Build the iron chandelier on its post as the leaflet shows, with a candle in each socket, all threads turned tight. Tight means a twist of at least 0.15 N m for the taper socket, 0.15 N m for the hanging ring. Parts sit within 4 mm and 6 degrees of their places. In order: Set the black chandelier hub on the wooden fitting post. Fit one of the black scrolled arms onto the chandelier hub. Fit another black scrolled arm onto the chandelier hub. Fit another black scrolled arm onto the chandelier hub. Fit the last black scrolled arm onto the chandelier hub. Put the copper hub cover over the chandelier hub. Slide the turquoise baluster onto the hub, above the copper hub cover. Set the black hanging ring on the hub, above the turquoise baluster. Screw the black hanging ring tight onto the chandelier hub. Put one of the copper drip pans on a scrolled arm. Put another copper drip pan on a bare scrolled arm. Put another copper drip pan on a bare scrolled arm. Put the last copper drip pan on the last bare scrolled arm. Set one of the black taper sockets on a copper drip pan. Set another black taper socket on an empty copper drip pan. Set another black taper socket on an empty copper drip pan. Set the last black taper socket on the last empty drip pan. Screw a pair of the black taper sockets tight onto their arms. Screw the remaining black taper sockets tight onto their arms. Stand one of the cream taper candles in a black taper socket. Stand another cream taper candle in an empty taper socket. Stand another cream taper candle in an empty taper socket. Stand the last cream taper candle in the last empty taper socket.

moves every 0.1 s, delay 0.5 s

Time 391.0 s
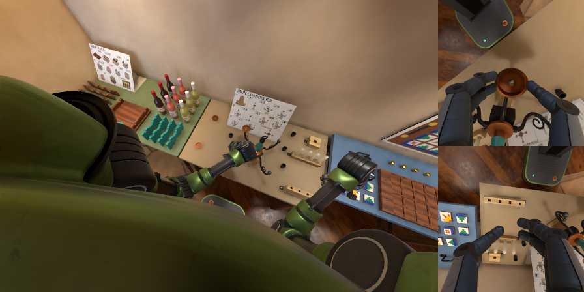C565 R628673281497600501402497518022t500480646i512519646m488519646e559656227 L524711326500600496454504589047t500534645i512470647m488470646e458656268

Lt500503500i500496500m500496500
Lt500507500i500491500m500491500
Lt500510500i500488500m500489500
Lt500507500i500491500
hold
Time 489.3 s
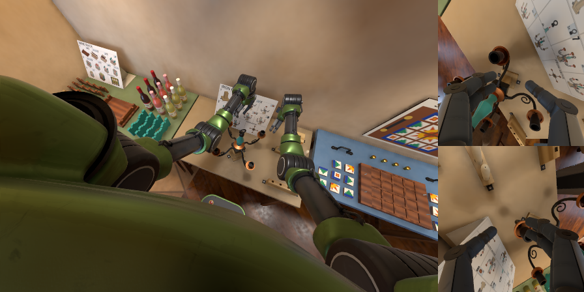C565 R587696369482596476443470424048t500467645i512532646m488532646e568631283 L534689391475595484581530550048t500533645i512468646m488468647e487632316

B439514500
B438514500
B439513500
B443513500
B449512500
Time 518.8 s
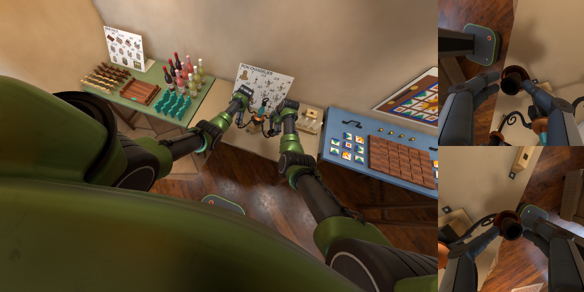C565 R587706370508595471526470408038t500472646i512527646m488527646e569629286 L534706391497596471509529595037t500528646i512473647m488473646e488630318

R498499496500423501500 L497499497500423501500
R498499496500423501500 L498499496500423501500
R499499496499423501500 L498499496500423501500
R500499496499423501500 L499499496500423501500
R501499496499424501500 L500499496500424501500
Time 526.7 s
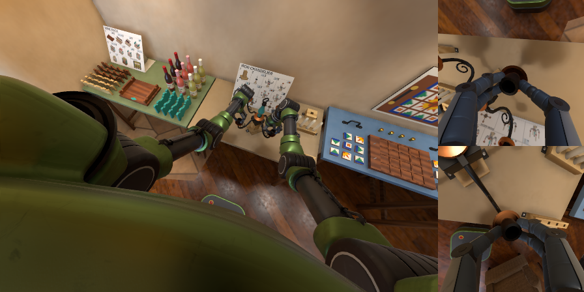C565 R587706368529596494594471483020t500479644i512518646m488515646e569630284 L533706390524596484418529550021t500520644i512482646m488481646e489630318

R501498500501503499500
hold
hold
hold
R500498499501499500500
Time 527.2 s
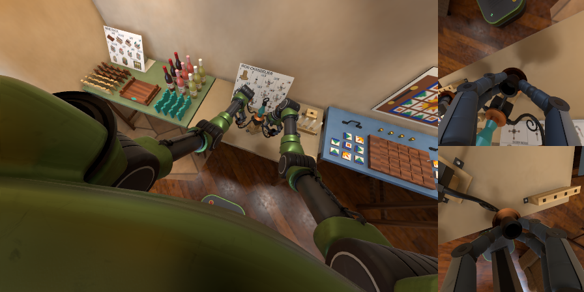C565 R587706369525596484583471452018t500480644i512519647m488512645e570630285 L533706391517596477440528575020t500520645i512485645m488480646e489630318

R499498499501497500500i500478490m500489495
R498498498500496499500
R498498498500495499500
L502498498
hold
hold
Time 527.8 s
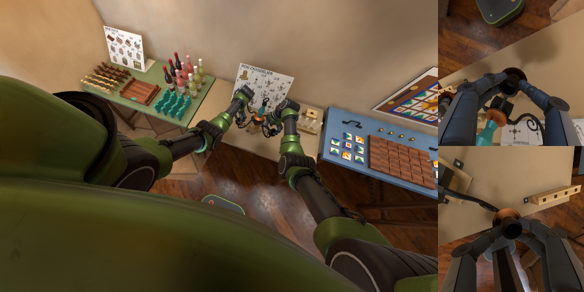C565 R587706368525596485583471453018t500480644i512519647m488511645e570631285 L533706391517596478440528575020t500520645i512485645m488480646e489630318

hold
hold
Rt500519492i500476489
hold
hold
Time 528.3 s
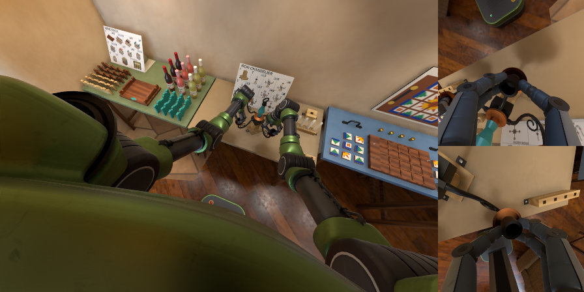C565 R586706368526596486585471457018t500480644i512519647m488511645e569631284 L533706391517596478440528575020t500520645i512485646m488480646e488630318

hold
R499498499 Li500513495m500521491
hold
R498498498
hold
Rm500490496
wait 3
R500498499
hold
hold
Rt500515495i500481492m500493497 Lt500483494i500510496m500517493
Rt500505499i500493498m500498499 Lt500494498i500503499m500506498
Rt500499500i500501500m500501500 Lt500501500i500499500m500499500
Rt500498500i500502500m500502500 Lt500502500i500498500m500498500
Rt500497500i500503500m500503500 Lt500503500i500497500m500497500
Rt500496500i500503500m500504500 Lt500503500i500496500m500496500
Rt500488500i500511499m500518500 Lt500511500i500485500m500490500
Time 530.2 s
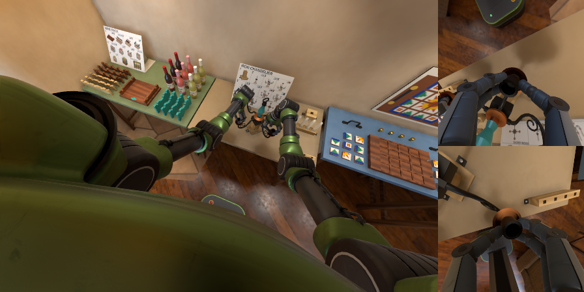C565 R586706368526596486585471457018t500480644i512519647m488511645e569631284 L533706391517596478440528575021t500520645i512485646m488480646e488630318

Rt500491501i500512499m500521500 Lt500512500i500483500
Ri500508499m500520500 Lt500508500i500487500
Rt500498501i500502500m500507501 Lt500502500i500495500
R499497498m500500501 L499497498i500501500
R499488498m500497501 L499488498
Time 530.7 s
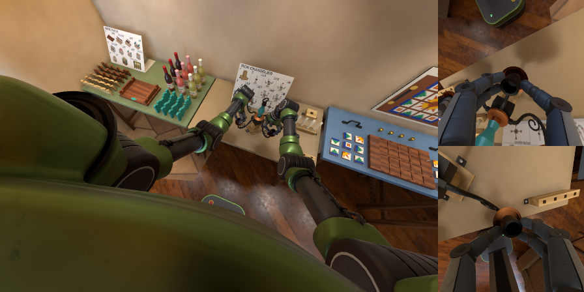C565 R586706368526596486585471456027t500476644i512524647m488516646e569631285 L534706391517596477441529576030t500525645i512480646m488476647e488630318

R499479498500498500500 L499478498500498500500i500501500
R500477498500488500500 L499476498500487500500
R500481497500475500500m500499500 L499481498499475500500
R500487497500464500500 L499487497499463500500
R499491498500457500500 L499491498500456500500
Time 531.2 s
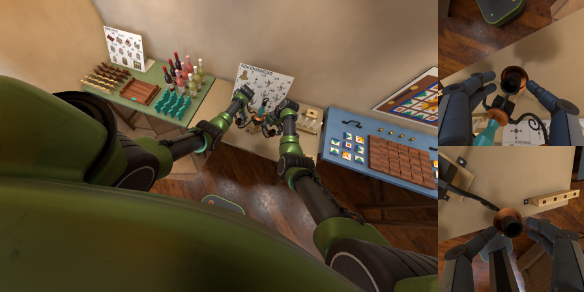C565 R586705368526596486585471456049t500467645i512533647m488534647e569631284 L534705391518596477441529576049t500534645i512467646m488468647e488631318

R499493498500453500500 L499493498500452500500
R499494498500451500500 L499494498500450501500
R500494497500451500500 L499495497500450501500
R500495498500451500500 L499495498500450500500
R501495502501451499500 L501495500501450499500
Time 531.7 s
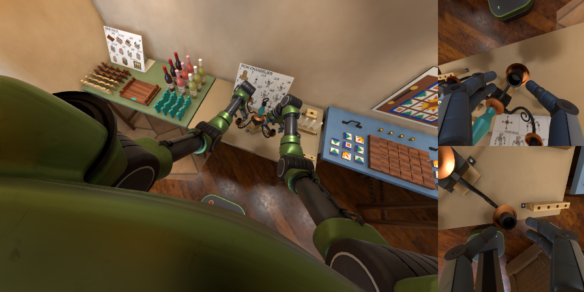C565 R586698368529596495594471482048t500467646i512532647m488532647e568632283 L534698391524596483422529556049t500534645i512468646m488468647e488631317

R502496507503451498500 L502495503501450498500
R503496510505451497500 L505496506503451496500
R503496511506451496500 L507496509504451495500
R503496509505451496500 L507496508504451494500
R503496506503451496500 L505495506502450495500
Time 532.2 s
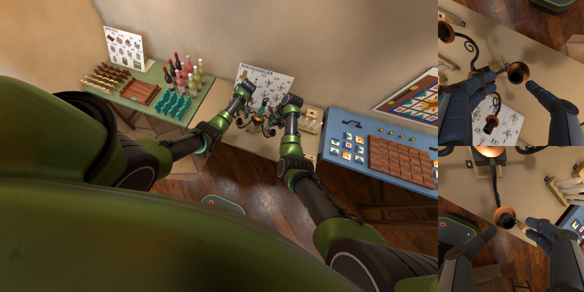C565 R586696368526595515584470546048t500467646i512532647m488532647e568632283 L534696391529596503405529492049t500534645i512468646m488468647e488631317

R502496501500451496500 L502496501500450496500
R501496496497451496500 L500496498497450497500
R499497490495451497500 L497497493495450499500
R498497487493451498500 L495497490494451500500
R498497486493451499500 L494497488493451501500
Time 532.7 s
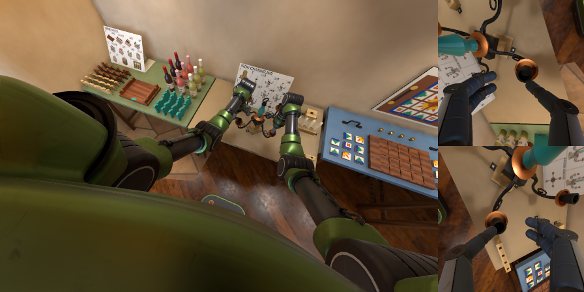C565 R587695373512593535534462586048t500467646i512532647m488532647e569632283 L537695394525593527434536434049t500534645i512468646m488468647e488631317

R498496488494451499500 L494496488494451501500
R499496492496451499500 L496496491496450501500
R500496496498451499500 L498496495498450501500
R501496499499451500500 L500496498499450500500
R501496500500451500500 L501496499500450500500
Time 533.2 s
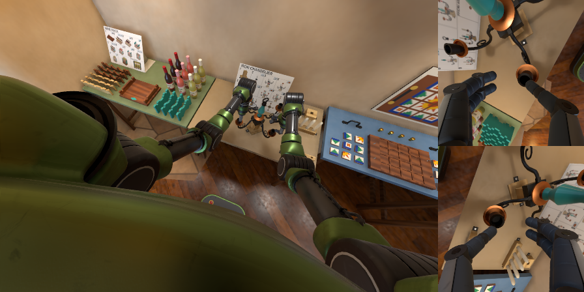C565 R587694371491594532469467589048t500467646i512532647m488532647e569631284 L536694393505594533494534406049t500534645i512468646m488468647e488631318

R501496500500450500500 L501496500500450499500
R501496500500450499500 L501496500500450499500
R501495500500450499500 L500495500500450499500
R500495500500451499500 L500495500500450500500
R500495501501451500500 L500495500500450500500
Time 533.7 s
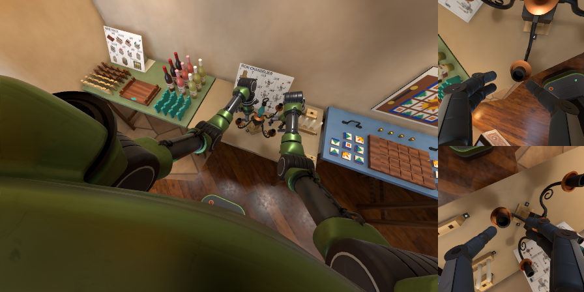C565 R587692369475595515419470550048t500467646i512532647m488532647e569631284 L535693391483595524557530423049t500534645i512468646m488468647e488631318

R500495501501451500500 L501495500501450500500
R500494501501452500500 L500494500501451500500
R500494500501454500500 L500494500501453500500
R500494500501461500500 L500494500500460500500
R500494500500470500500 L500494499500469500500
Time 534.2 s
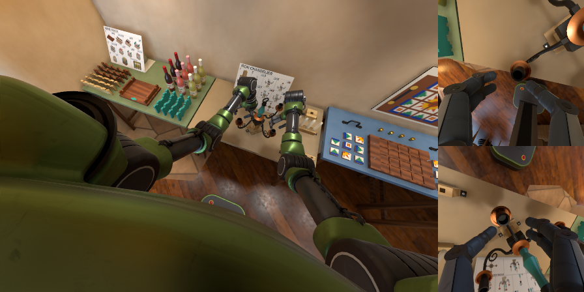C565 R587691369471596495406470485048t500467646i512532647m488532647e569631284 L535691391471596507593530479049t500534645i512468646m488468647e488631318

R500496499500481500500 L500496499501481500500
L500497499
hold
L500499498500499500500
hold
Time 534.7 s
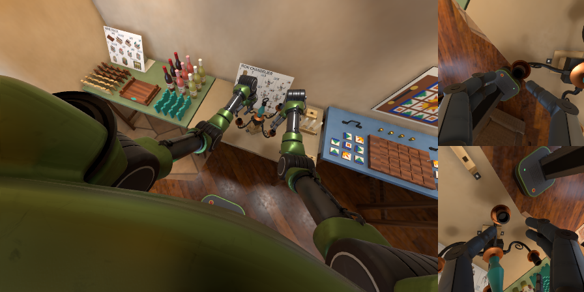C565 R587689370479596479433470432048t500467646i512532647m488532647e569631284 L535689391473595488587530540049t500534645i512468646m488468647e488631318

hold
L499499499
hold
R499500499 L498500500
hold
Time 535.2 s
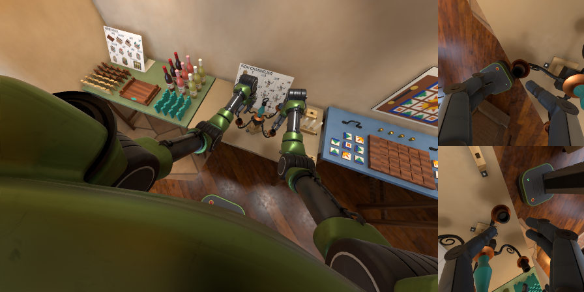C565 R587689370482595476442470424048t500467646i512532647m488532647e569631284 L535689391475596485581530550049t500534645i512468646m488468647e488631317

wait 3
B504500500
B511500500
B520500500
B527500500
B534500500
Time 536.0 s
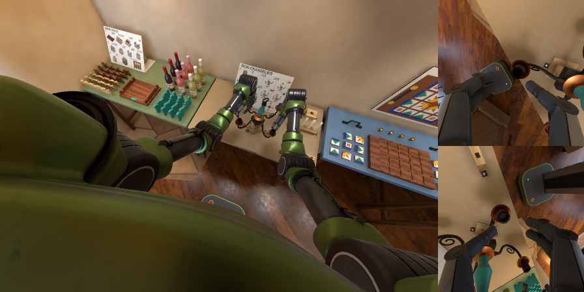C565 R587689370482595476442470424048t500467646i512532647m488532647e569631284 L535689392475596485581530550049t500534645i512468646m488468647e488631318

B539500500
B543501500
R499498498 B545501499
B546500499
B545500500
